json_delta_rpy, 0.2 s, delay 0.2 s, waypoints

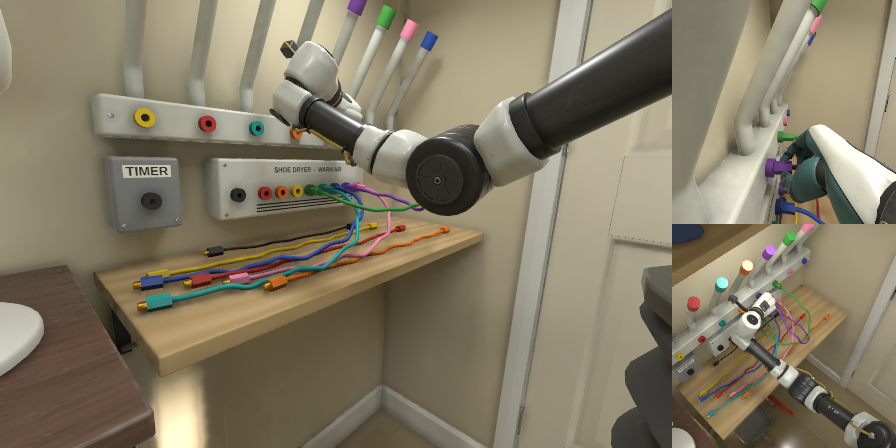R 590 -603 1034, 48 -57 -67, -50 -80 32, 0, tips 6 42 121, 15 66 125, 7 45 62, -10 43 55, -22 42 51. Base. Camera 258 113 979, 40 -90 -20, -91 -41 3

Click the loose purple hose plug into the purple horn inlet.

{"arm": {"position": {"x": -0.6, "y": 3.9, "z": -3.4}, "rotation": {"roll": 0.2, "pitch": 0.5, "yaw": 0.6}, "grip": 0.05, "thumb": {"thumb_x": 0.0, "thumb_y": -4.9, "thumb_z": 0.4}, "index": {"index_x": -0.2, "index_y": 4.1, "index_z": 0.3}, "middle": {"middle_x": 0.0, "middle_y": 0.1, "middle_z": 0.0}, "ring": {"ring_x": -0.1, "ring_y": -0.1, "ring_z": 0.7}, "little": {"little_x": -0.3, "little_y": -0.1, "little_z": -0.1}}, "base": {"forward": 0.2, "left": -0.1, "turn_left": 0.1}}
